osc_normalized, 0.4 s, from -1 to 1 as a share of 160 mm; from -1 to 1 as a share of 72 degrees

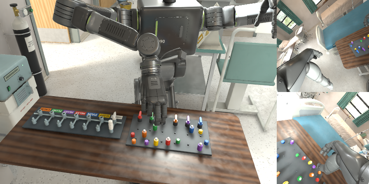R 530 -129 1011, 0 0 -100, 100 4 0, 33, tips 15 22 124, 24 70 125, 6 70 125, -10 40 66, -21 39 60. L 354 269 1226, 0 0 -100, -100 0 0, 96, tips 15 12 123, 21 -106 124, 4 -106 125, -13 -107 122, -28 -104 102. Base. Camera 1052 -239 1476, -82 8 -57, 9 100 0

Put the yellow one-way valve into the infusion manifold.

[-0.003, 0.001, -0.242, -0.003, 0.002, 0.075, 0.34, 0.000, 0.002, 0.005, 0.000, 0.004, 0.005, 0.000, 0.005, 0.006, 0.003, 0.004, 0.002, -0.001, 0.000, 0.000, -0.001, -0.002, 0.000, 0.000, 0.000, 0.000, -1.00, 0.000, 0.000, 0.000, 0.000, 0.000, 0.000, 0.000, 0.000, 0.000, 0.000, 0.000, 0.000, 0.000, 0.000, 0.000, 0.000, 0.000, 0.000]
